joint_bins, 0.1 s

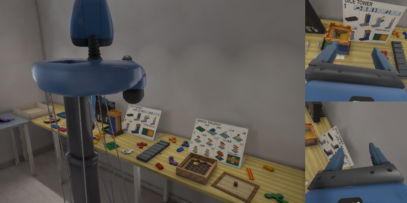R joints -41 74 61 -14 -83 133, 704 257 635, 74 32 -59, 67 -27 69, 70. L joints 39 18 116 35 -95 147, 560 436 349, 75 -14 -64, -18 -98 0, 94. Torso joints 747. Base. Camera -778 -876 881, 82 51 -26, 53 -85 -1

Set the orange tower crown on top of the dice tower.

done
